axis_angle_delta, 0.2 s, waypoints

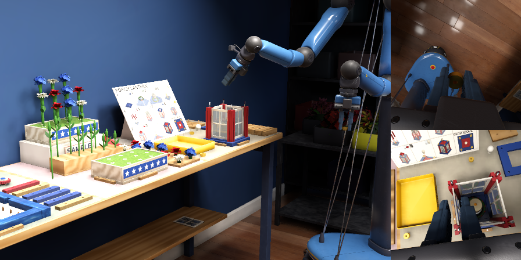R 699 -145 1137, 39 -48 -79, -78 -62 -1, 18. L 385 370 1009, 6 3 -100, 83 -55 3, 23. Base. Camera 1506 2171 1425, -27 -94 -21, -96 27 0

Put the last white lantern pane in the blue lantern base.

right position: 0.3 0.1 -0.2; rotation: 0.13 0.99 -0.04 0.2
left position: 0.3 0.1 -0.1; rotation: -0.35 0.94 -0.01 0.2; gripper: 0.0
base: 1.6 0.6 0.1
